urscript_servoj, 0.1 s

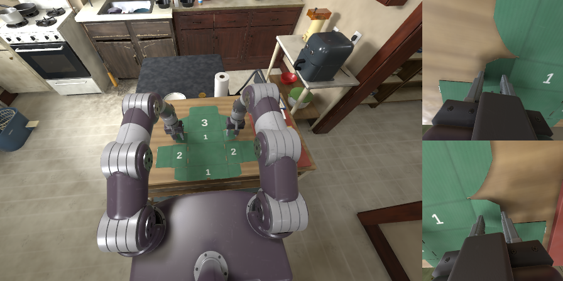R joints 2 57 18 73 8 33 -7, 530 -185 933, 0 8 -100, -3 -100 -8, 39. L joints -5 59 17 70 8 34 -3, 536 128 932, -1 -8 -100, -2 -100 8, 38. Torso joints 849. Base. Head -6 58. Camera 10 -8 1711, 53 -5 -85, -10 -99 0
servoj([0.0272, 0.9982, 0.3067, 1.2744, 0.1468, 0.5702, -0.1226]) # right
rq_move(149) # right
servoj([-0.0903, 1.0293, 0.2913, 1.2285, 0.1400, 0.5953, -0.0480]) # left
rq_move(152) # left
set_torso([0.849])
set_base([0.000, 0.000, 0.0000])
set_head([-0.1030, 1.0109])

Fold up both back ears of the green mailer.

servoj([0.0001, 1.0562, 0.2564, 1.1837, 0.1676, 0.6510, -0.1060]) # right
rq_move(156) # right
servoj([-0.0683, 1.0869, 0.2420, 1.1367, 0.1578, 0.6767, -0.0772]) # left
rq_move(158) # left
